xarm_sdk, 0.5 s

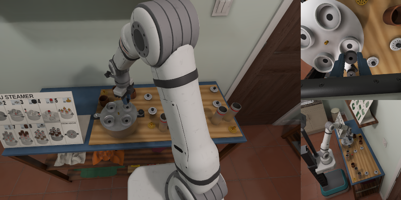R 498 220 171, 1 -2 -100, 87 -50 1, 26. Base. Camera 0 142 753, 64 -6 -77, -10 -100 0
arm.set_servo_cartesian([497.9, 219.9, 171.2, 179.2, 0.7, 60.0])
arm.set_gripper_position(200)
base.move(0.0, 0.0, 0.0)

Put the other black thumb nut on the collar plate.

arm.set_servo_cartesian([475.4, 346.1, 190.1, 179.4, 0.4, 72.2])
arm.set_gripper_position(106)
base.move(-0.1, 0.0, 0.0)
